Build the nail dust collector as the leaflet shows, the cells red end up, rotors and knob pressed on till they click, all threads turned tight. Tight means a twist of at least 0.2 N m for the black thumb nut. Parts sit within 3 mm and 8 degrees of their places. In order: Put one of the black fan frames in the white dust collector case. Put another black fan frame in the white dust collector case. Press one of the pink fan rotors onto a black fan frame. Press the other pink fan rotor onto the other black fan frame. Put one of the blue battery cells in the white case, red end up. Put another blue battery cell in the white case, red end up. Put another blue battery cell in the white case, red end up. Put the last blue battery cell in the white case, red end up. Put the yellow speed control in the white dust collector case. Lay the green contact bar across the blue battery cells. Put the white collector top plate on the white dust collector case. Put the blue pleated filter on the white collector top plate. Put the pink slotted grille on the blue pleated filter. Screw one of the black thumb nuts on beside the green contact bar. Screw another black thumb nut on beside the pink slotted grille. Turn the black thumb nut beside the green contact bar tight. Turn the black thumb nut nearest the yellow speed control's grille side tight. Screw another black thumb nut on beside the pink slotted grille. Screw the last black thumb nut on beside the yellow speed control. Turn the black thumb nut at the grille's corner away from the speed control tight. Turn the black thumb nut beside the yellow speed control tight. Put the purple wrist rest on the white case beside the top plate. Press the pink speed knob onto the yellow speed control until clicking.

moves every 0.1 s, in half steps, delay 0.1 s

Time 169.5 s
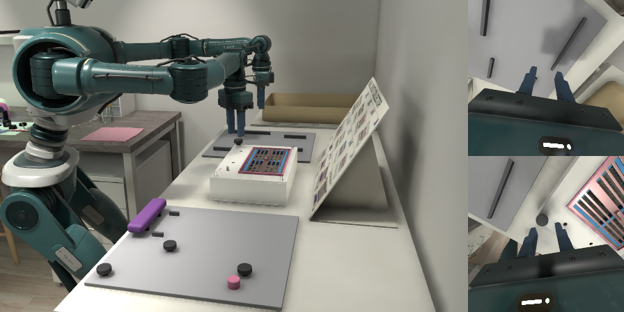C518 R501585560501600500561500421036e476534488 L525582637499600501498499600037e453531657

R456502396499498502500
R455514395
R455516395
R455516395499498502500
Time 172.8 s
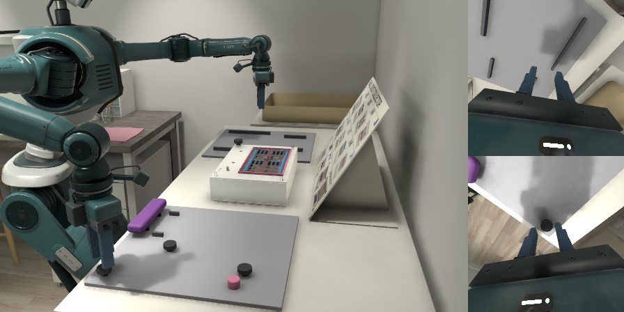C518 R441605422499600500567500425036e372522429 L525582636499600501498499600037e453531657

R500524500
R502514501
hold
R500500500
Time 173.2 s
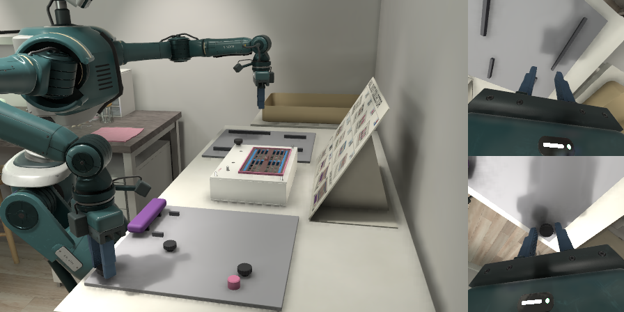C518 R441609422499600500567500426036e373522428 L525582636499600501498499600037e453531657

R500500500500500500464
hold
hold
hold
hold
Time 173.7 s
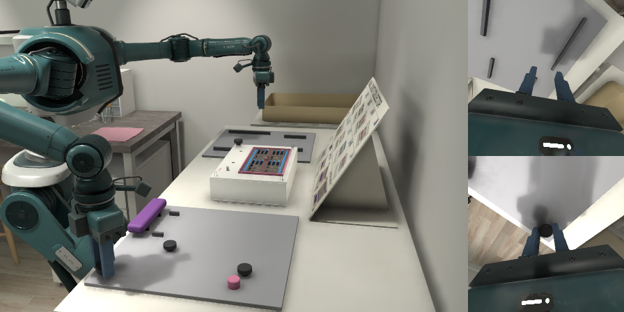C518 R441609422499600500567500426025e373522428 L525582636499600501498499600037e453531657

hold
R498478499 L494502482
R503456503501498498500 L489502460500498500500
R523440522501488498500e497504500 L480504434
R548440542500478500500 L475504414500498500500
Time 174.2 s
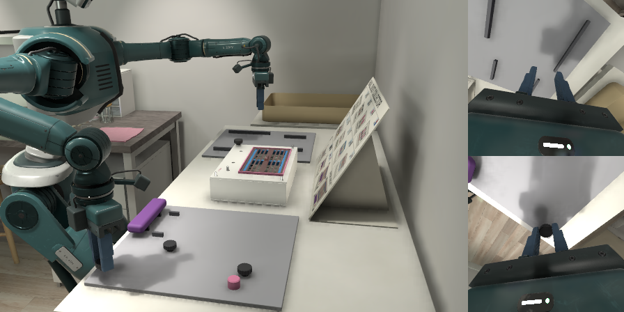C518 R441603422500600500568500426025e372522429 L524582631499600501497499600037e453531657

R569454558499470502500 L473506405500496500500
R579472568499466502500 L473508402
R586482572500464500500 L471508400500496500500
R586486572501464498500 L471506400500496500500
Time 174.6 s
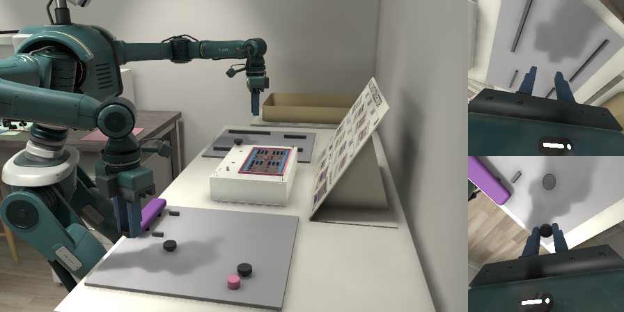C518 R456594435499600499582500443025e386524425 L518583611500600501495499600037e456532653

R586488572500464500500 L471506400499496502500
R585488573500464500500 L471506400499496502500
R585486573500464500500 L471508400
R585486570501464498500 L471506403500496500500
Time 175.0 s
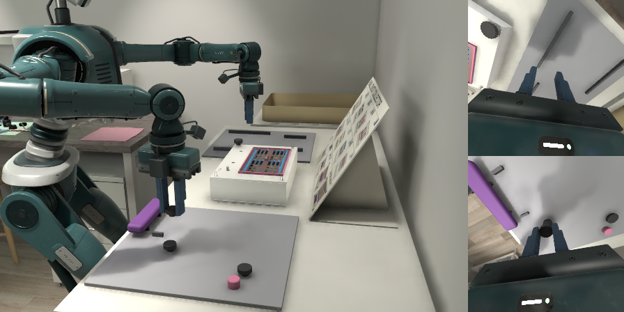C518 R474591450499600500594501467025e408529424 L511585590500600501492499600037e460534644

R585486570501464498500 L473506405
R586486572500464500500 L472506409500496500500
R585486573500462500500 L478506427
R585486573500464500500e599508543 L487504450
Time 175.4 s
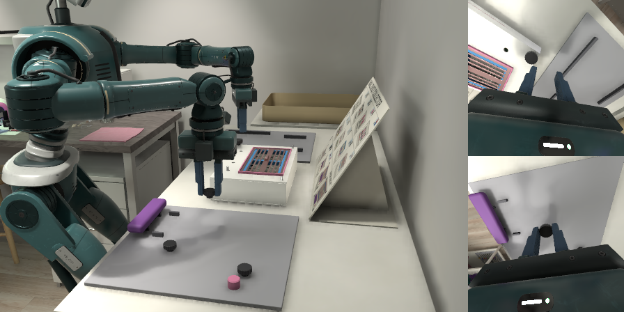C518 R492588465499600500600501493025e430533430 L505586571500600501490499599037e463534633

R583486572498464499500 L494500476
R586486572500464497500 L496500492
R583488572501464498500
R583490572501464498500
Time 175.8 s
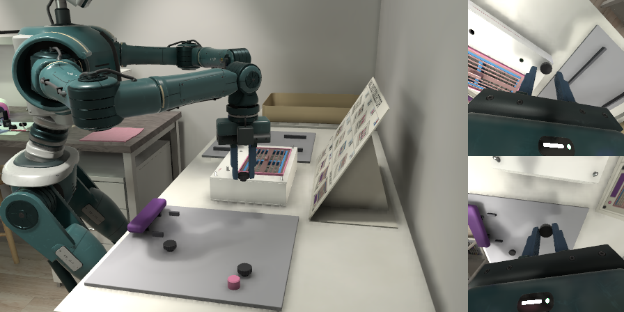C518 R510586480499600500598501519025e449534442 L504586566500600501489499599037e464535630

R583498572500464500500
R579508568498466499500
R557522547500476497500
R532530524500486497500
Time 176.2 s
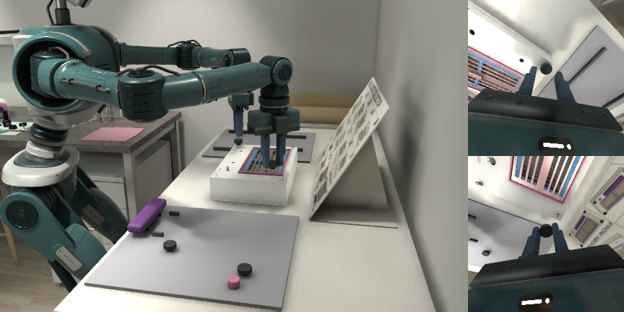C518 R527586494499600499590501543025e463535457 L504586566500600501489499599037e464535631

R512524507
hold
hold
hold
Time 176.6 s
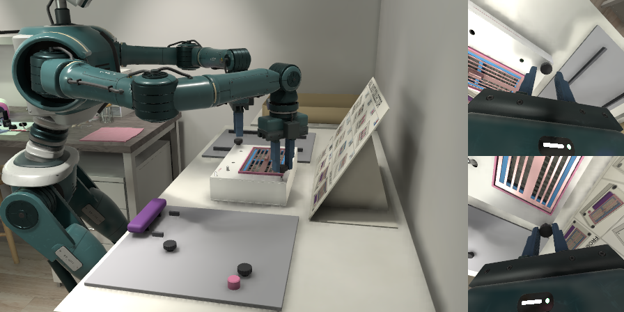C518 R529590496500600499589500546025e464536459 L504586566500600501490499599037e464535631

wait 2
R498508499502500501500 L500512500
R498512499 L500526500
R501514498 L500532500
R500510500 L500526500498500499463
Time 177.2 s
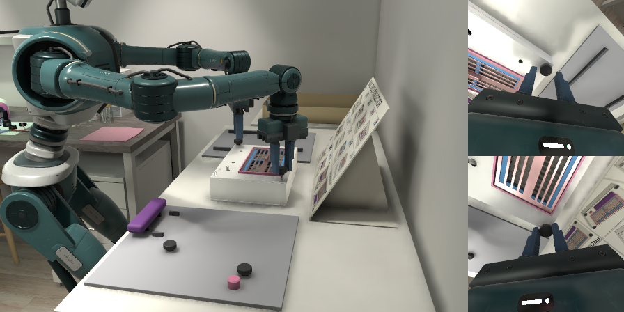C518 R529591496499600500589500546025e464537459 L504590566500600501489499599037e464537630

R500508500 L500516500
R500506500
R500506500
hold
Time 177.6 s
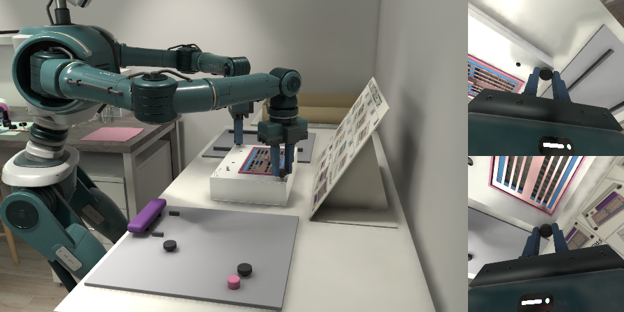C518 R529593496499600500589501546025e464537459 L504592566500600500490500599025e464538631

hold
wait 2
R501504498 L500504500
R501510498500508500500 L500506500502506501500
R500510500500544500500 L500506500503540500500
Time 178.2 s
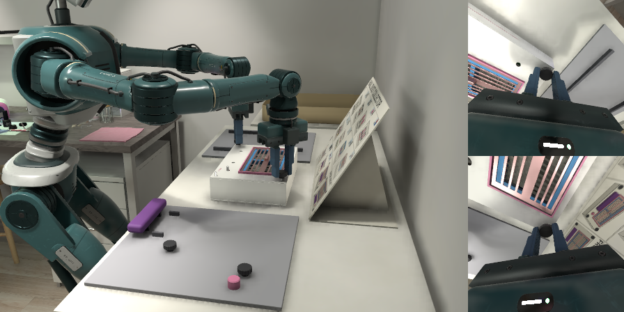C518 R529594496499600500589501546025e464538459 L504592566500600500490500599025e464538631

R502504501500584500500 L500506500501578498500
R502504501499604502500 L500506500500598500500
R500504500499610502500 L500506500502604501500
R500504500499610502500 L500506500502604501500
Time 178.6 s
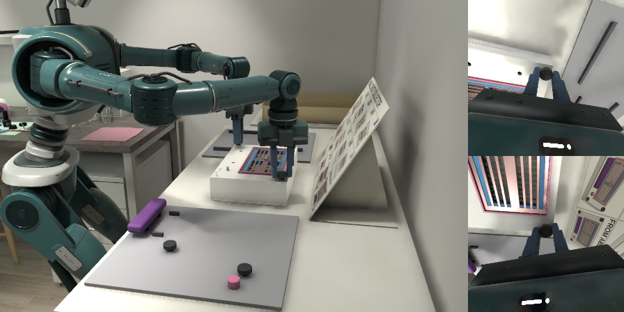C518 R529594496500600500599500489025e464538459 L504592566501600500542499591025e464537631

R500504500500612503500 L500506500500604500500
R500504500500612503500 L500506500500604500500
R500504500500610503500e500498500 L500506500500604500500
R500504500499610502500 L500506500500604500500
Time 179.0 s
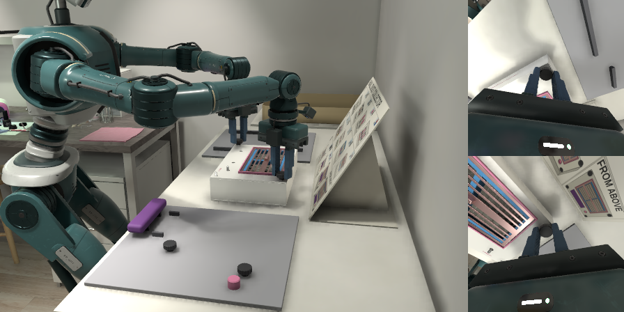C518 R529594496500600500562500421025e464539459 L504592566500600500592500538025e464536631

R500504500499610502500 L500506500501604498500
R500504500500612503500 L503506500501604498500
R500504500502612501500 L503506500500604500500
R500504500499610502500 L503506500500604500500
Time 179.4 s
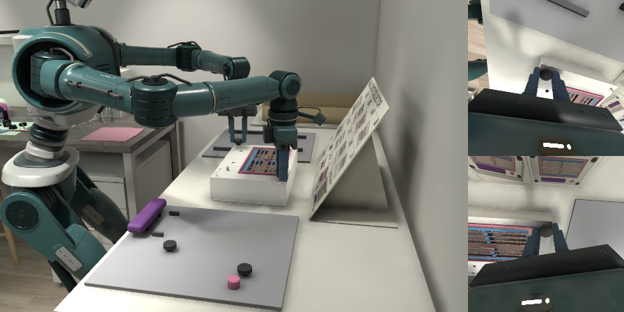C518 R529594496500600500488500401025e464539459 L503592566500600501594500466025e464536631

R499504502500610503500 L503504500500604500500
R499504502502610501500 L503504500500604500500
R499504502499610502500 L503504500500604500500
R500504503500610503500 L503504500501604498500
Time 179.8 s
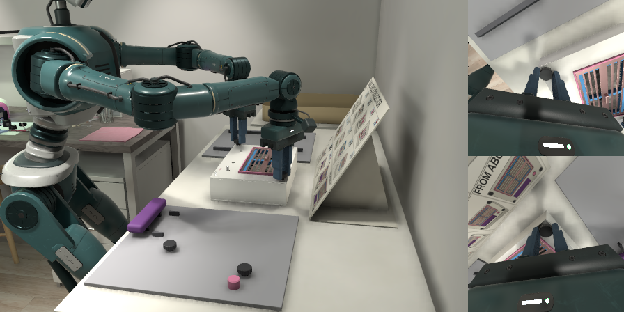C518 R529594495500600500421500439025e464540459 L503593566500600501546501411025e464535631

R500504503502610501500 L503504500501604498500
R500504503500610503500 L503504500500604500500
R502504501500610503500 L501504498500604500500
R502504501499608502500 L501504498500604500500
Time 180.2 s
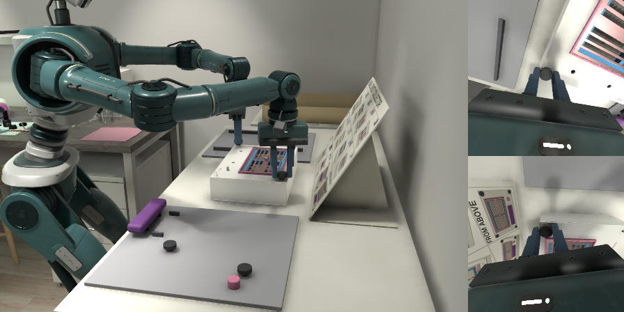C518 R529594495500600500401500514025e464541459 L503593566500600501475501403025e464534631

R502504501499602502500 L501504498500598500500
R502504501502566501500 L501504498500564500500
R502504501502526501500
hold
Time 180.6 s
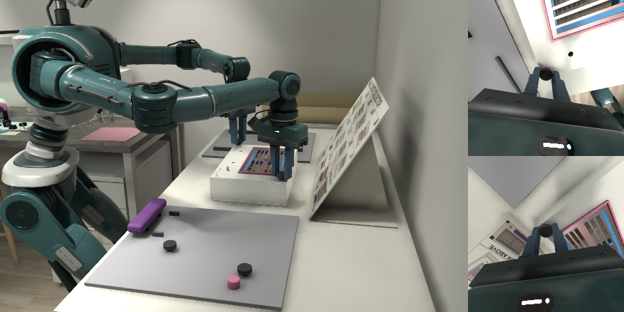C518 R529594496500600500425500566025e464542459 L503593567500600501428501431025e464534631

hold
R502504501500454500510 L501504498500456500510
R502504501500406500508 L501504498500408500508
R502502501503384500500 L501504498500386500500
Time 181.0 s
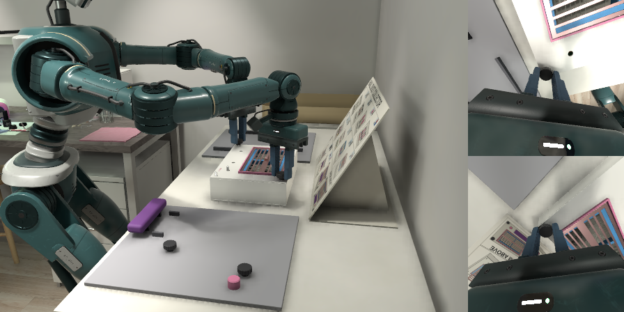C518 R529595496500600499413500549033e464542459 L504593566500600501443501418031e464534631

R499498502503386500500 L500500500500386500500
R500498500501386498500 L500500500500386500500
R500500500500384500500 L500500500500384500500
R500500500500384500500 L500500500500384500500
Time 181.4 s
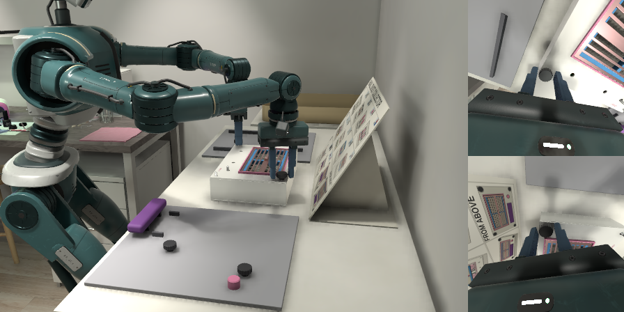C518 R529594496499600500405500469033e464541459 L504593566500600501522501403033e464535631

R500500500501386498500 L500500500500386500500
R500500500501386498500e498488496 L500500500500386500500
R500500500501384498500 L500500500500384500500
R500500500501384498500 L500500500500384500500
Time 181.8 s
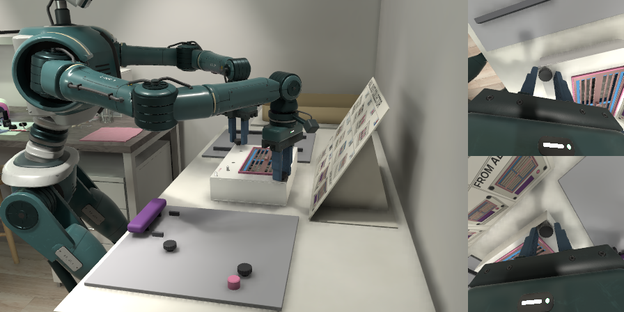C518 R529594496499600500459500409033e464539459 L504593566500600501587500451033e464536630

R500500500501386498500 L500500500500386500500
R501500498500386500500 L500500500500386500500
R500500500500386500500 L500500500500386500500
R500500500501384498500 L500500500500384500500
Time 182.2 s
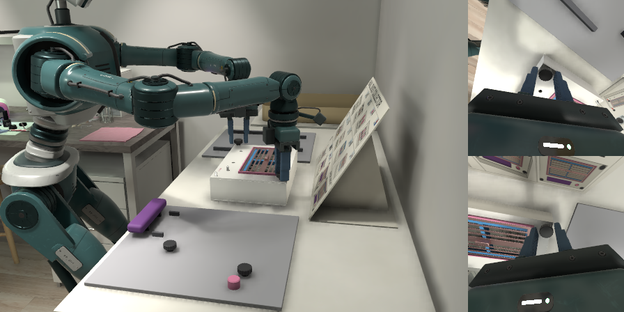C518 R529594496499600500539500408033e464539459 L504593566500600501595500531033e464536630

R500500500501384498500 L500500500500384500500
R500500500501384498500 L500500500500384500500
R502500501501384498500 L500502500500384500500
R500500500501384498500 L500500500500386500500
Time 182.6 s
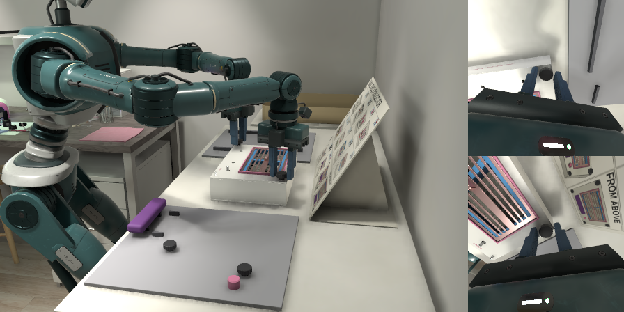C518 R529594496499600500595501467033e464538459 L504593566500600501541499591033e464537631

R500500500500386500500 L500500500500386500500
R500502500500386500500 L500500500500386500500
R500502500500384500500 L500500500500384500500
R500500500501384498500 L500500500500384500500
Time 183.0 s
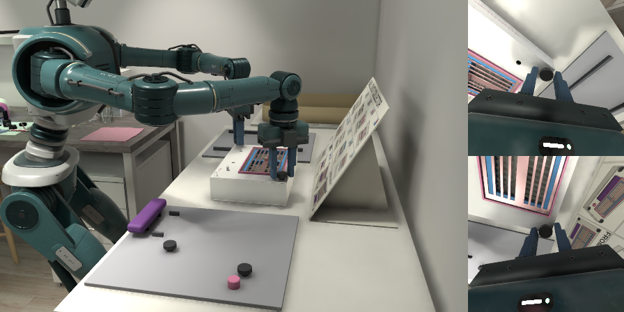C518 R529595496499600500588501548033e464538459 L504593566500600501460500592033e464538631

R500498500501386498500 L500500500500386500500
R500500500501386498500 L499502502500384500500
R500500500500384500500 L500500500500384500500
R500500500500384500500 L500500500500384500500
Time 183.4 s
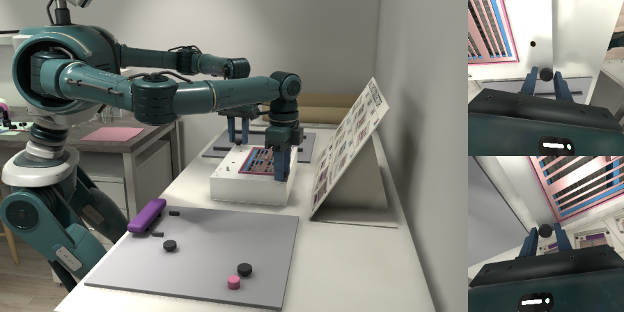C518 R529595496499600500524500597033e464537459 L504593566501600501405501532033e463540631

R500500500500400500487 L500500500499400502487
R500500500500476500500 L500500500499478502500
R500500500500560500500 L502500501500560500500
R500500500500606500500 L502500501500606500500
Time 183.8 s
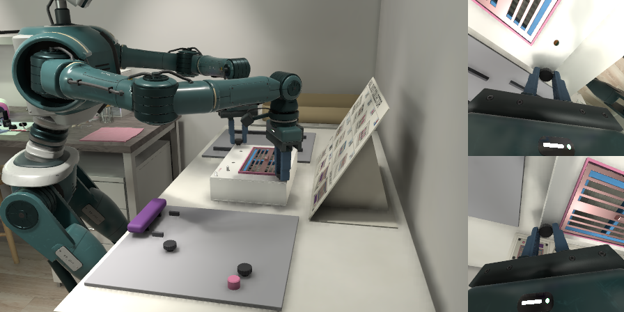C518 R529595496499600500484500599025e464537459 L504593566500600500400500493025e463540631

R500500500500616500500e501494498 L502500501500616500500
R499500502499618502494 L502500501501618498494
R499500502499616502500 L502500501501618498500
R499500502499614502500 L503500500501616498500
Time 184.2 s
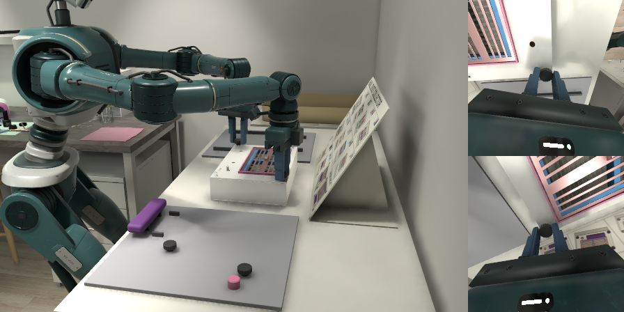C518 R529595495499600500562500579025e464537459 L503593566500600501427499568025e464539631

R500500503500616500500 L503500500498616499500
R500500503500616500500 L503500500498616499500
R500500503500616500500 L503500500498616499500
R500500503499616502500 L503500500498616499500
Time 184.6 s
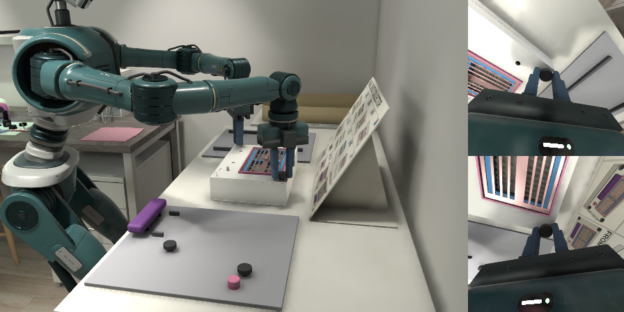C518 R529595495500600500600500508025e464538459 L503593566500600501501499600025e464538631

R500500503500616503500 L501500498498616499500
R502500501500616500500 L501500498498616499500
R502500501500614500500 L501498498498616499500
R502500501500616500500 L501498498498616499500
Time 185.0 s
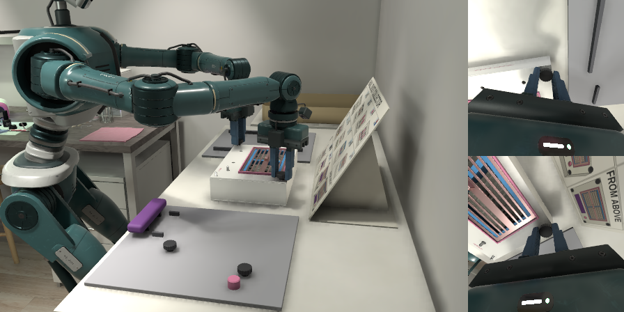C518 R529595495499600500573500431025e464539459 L503593566500600501575499566025e464537631

R502500501500616500500 L501498498500616500500
R502500501500616500500 L501498498500616500500
R502500501500614500500 L501498498498616499500
R502500501500616500500 L501498498498616499500
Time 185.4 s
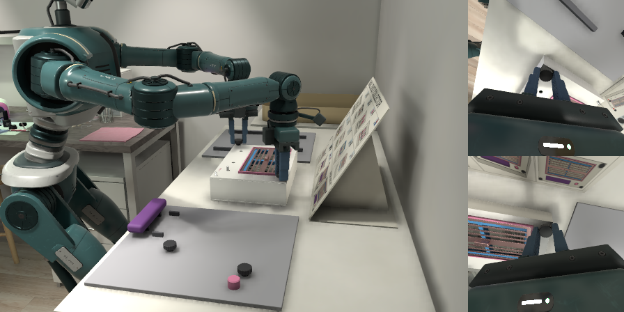C518 R529595496499600500498500400025e464539459 L504593566500600501599500489025e464536631

R502500501499616502500 L501498498500616500500
R503500500499616502500 L501498498500616500500
R503500500499616502500 L501498498498616499500
R503500500500614500500 L501498498498614499500
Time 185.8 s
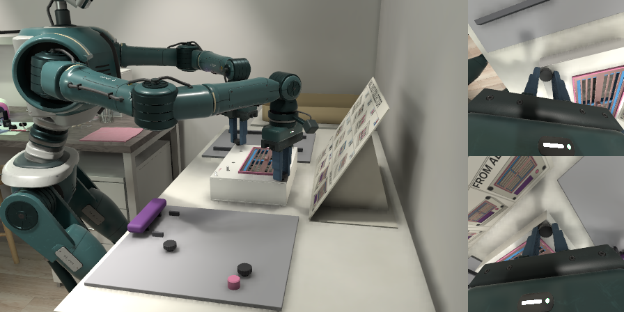C518 R529595496499600500425499434025e464541459 L504593566500600501558501419025e464535631

R503498500498614499500 L501498498500614500500
R500498500499616502500 L501498498500616500500
R500498500499616502500 L501498498500616500500
R500498500499616502500 L501498498498616499500
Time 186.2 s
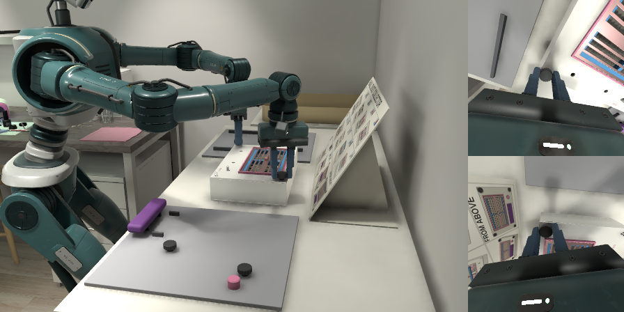C518 R529595496499600500401499511025e464542459 L504593566500600501480501402025e464535631

R500498500499608502500 L501498498498608499500
R500498500500570500500 L501498498498570499500
R500498500500528500500
hold
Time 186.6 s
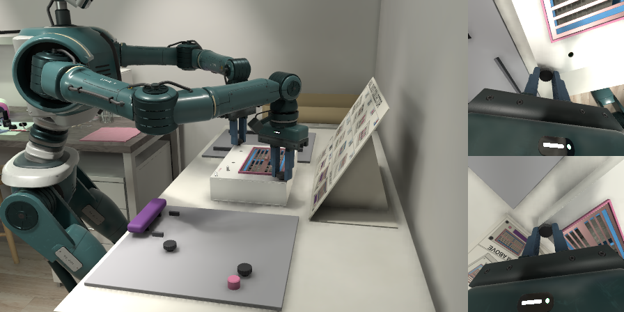C518 R529595496499600500426500567025e464542459 L504593566500600501427500432025e464535631

hold
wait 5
R500496500500454500510 L501498498500454500510
R500496500501408498508 L501498498500408500508
R500496500501386498500 L500500500500384500500
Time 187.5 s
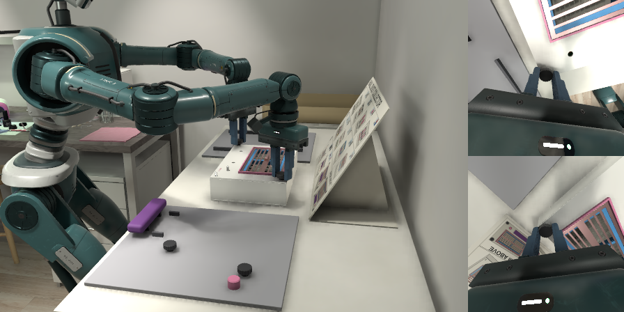C518 R529594496500600500413500550029e464542459 L504593566500600501442501418033e464535630

R498502499500384500500 L499502502500384500500
R500502500500384500500e500490500 L499502502500384500500
R500500500500384500500 L499500502500384500500
R500500500501384498500 L500500500500384500500
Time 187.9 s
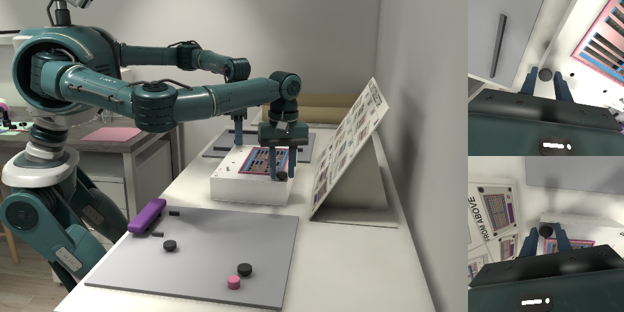C518 R529594496499600500405499470033e464540459 L504593566500600501522501402033e464535631

R500502500501384498500 L500500500500384500500
R501500498501386498500 L500500500500386500500
R500498500500386500500 L500500500500386500500
R498500499500384500500 L500500500500384500500
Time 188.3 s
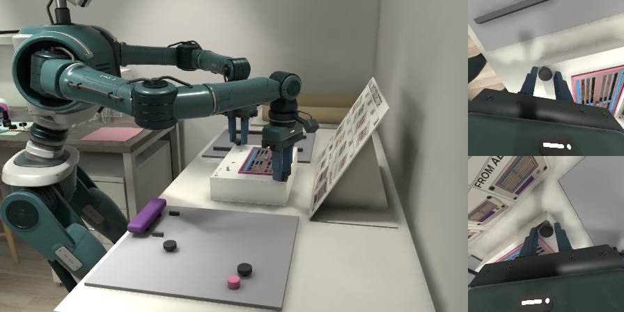C518 R529594496499600500458500409033e464540459 L504593566500600501587500450033e464535631

R500500500501384498500 L500500500500384500500
R500500500501384498500 L500500500500384500500
R500500500501386498500 L500500500500384500500
R500500500501384498500 L500500500500384500500
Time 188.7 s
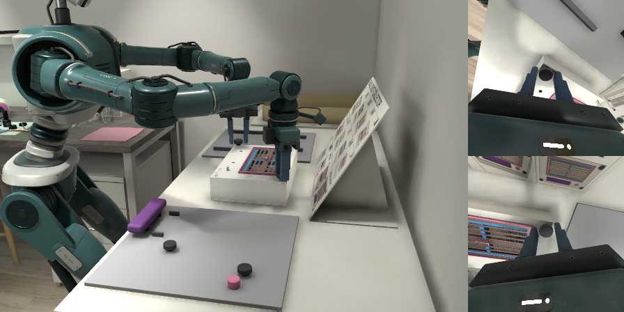C518 R529594496499600500539500408033e464539459 L504593566500600501595499531033e464536630

R500500500501386498500 L500500500500386500500
R500500500500384500500 L500500500500384500500
R500500500498384499500 L500500500500384500500
R500498500501384498500 L500500500500384500500
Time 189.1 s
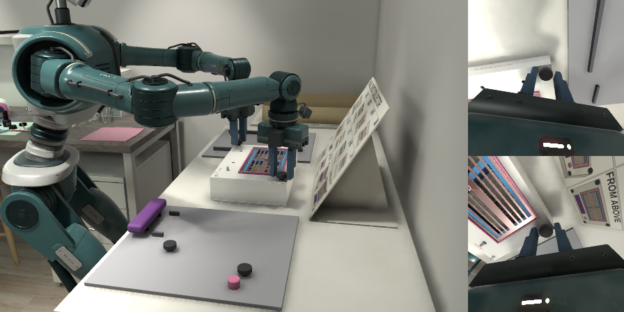C518 R529594496499600500594501467033e464538459 L504593566500600501541499591033e464537630

R500498500501384498500 L500500500500384500500
R500500500500384500500 L500500500500384500500
R500502500500384500500 L500500500500384500500
R500500500500384500500 L500500500500384500500
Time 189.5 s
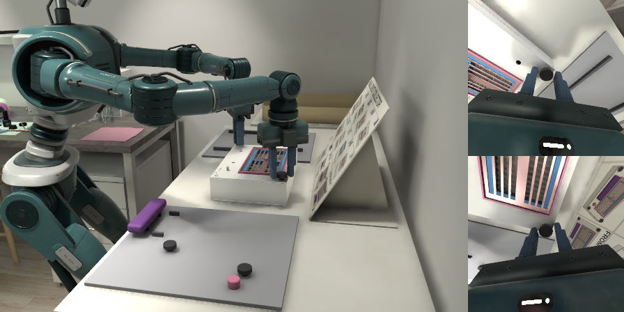C518 R529594496499600500588501548033e464538459 L504593566500600501460499592033e464538630

R500500500501386498500 L500500500500386500500
R500500500501384498500 L500500500500384500500
R500500500500384500500 L500500500500384500500
R500500500500386500500 L500500500500386500500
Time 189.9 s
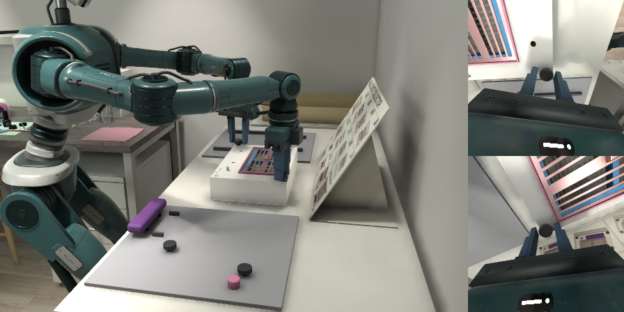C518 R529594496500600500524500597033e464537459 L504593566500600501405500532033e463540630

R500500500500400500487 L499500502500400500487
R501500498500476500500 L500500500500476500500
R500500500500560500500 L500500500500560500500
R500500500500606500500e501492498 L500500500500606500500
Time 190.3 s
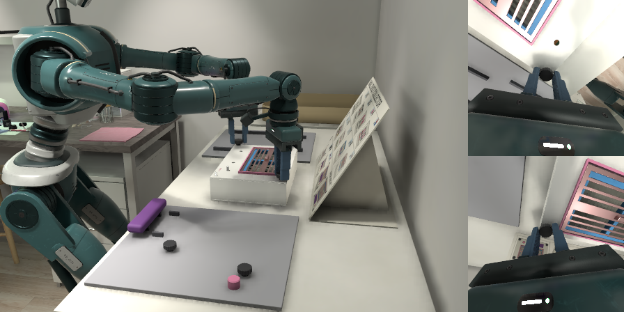C518 R529594496499600500484500599025e464538459 L504593566500600501400501492025e463540631

R500500500500616500500 L500500500500616500500
R500500500499616502494 L500500500500616500494
R500500500499616502500 L501500498500616500500
R500500500499616502500 L501500498500616500500
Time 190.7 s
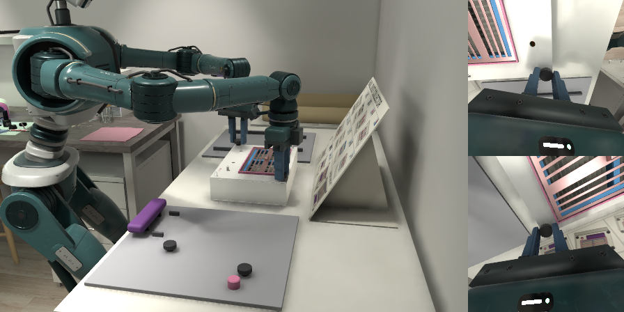C518 R529594496499600500561500579025e464537459 L504593566500600501427500568025e464539631

R500500500500616500500 L501500498500616500500
R500500500499614502500 L501500498500614500500
R500500500499616502500 L501500498500616500500
R500500500500616500500 L501500498498616499500
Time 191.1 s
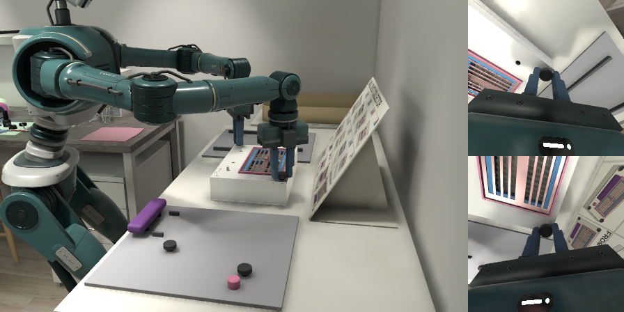C518 R529594496499600500600501508025e464538459 L504593566500600501500499600025e464538630

R500500500500616500500 L501500498498616499500
R500498500500616500500 L501500498498616499500
R500498500499616502500 L501500498498618499500
R500498500499616502500 L501500498498616499500
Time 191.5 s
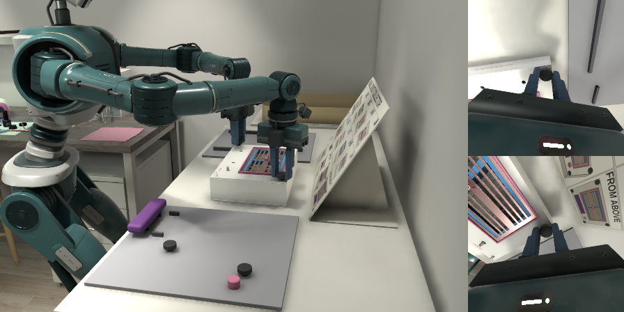C518 R529594496500600500573500431025e464538459 L504593566500600501574499567025e464537631

R500498500500616500500 L501500498498616499500
R500498500500616500500 L501500498500616500500
R500498500500616500500 L501500498500616500500
R500498500500616500500 L501500498498616499500
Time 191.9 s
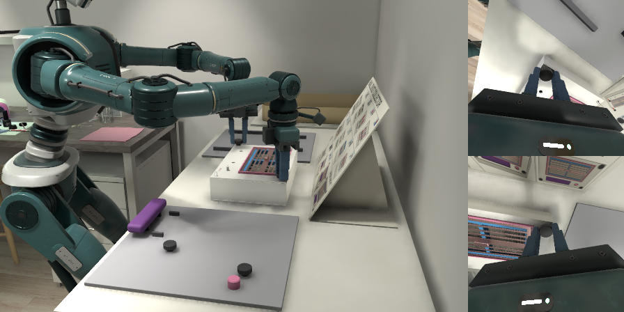C518 R529594496500600500498500400025e464539459 L504593566500600501599500490025e464536631

R500498500499616502500 L501500498498616499500
R500498500499616502500 L501498498498616499500
R500498500499616502500 L501498498498614499500
R500498500500616500500 L501498498498614499500
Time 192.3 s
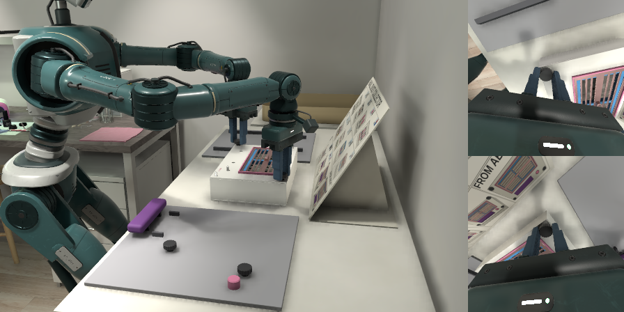C518 R529594496500600500425500434025e464540459 L504593566500600501559501419025e464535631

R500498500500614500500 L501498498498616499500
R500498500499614502500 L501498498498616499500
R500498500499616502500 L501498498498616499500
R500498500500616503500 L501498498498616499500
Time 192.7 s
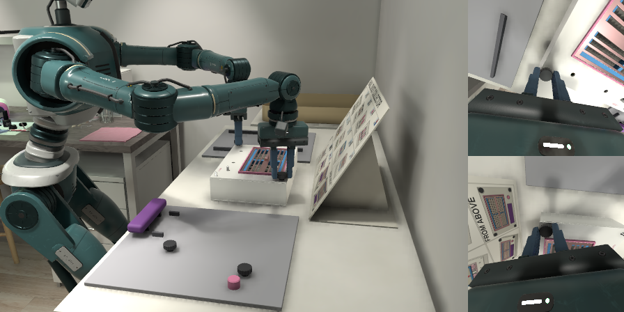C518 R529594496500600500401500511025e464542459 L504593566500600501480501402025e464535631

R500498500502608501500 L501498498498608499500
R500498500500570500500 L501498498498570499500
R500498500500528500500
L501498498500504500500
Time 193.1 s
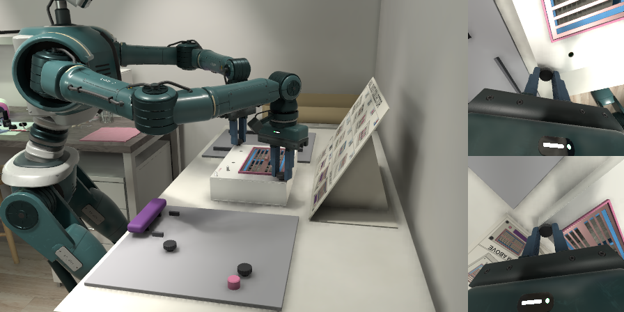C518 R529594496499600500426500567025e464542459 L504593566500600501427501432025e464534631

hold
hold
R500498500500454500510 L501498498498454499510
R500498500500408500508 L501498498498408499508
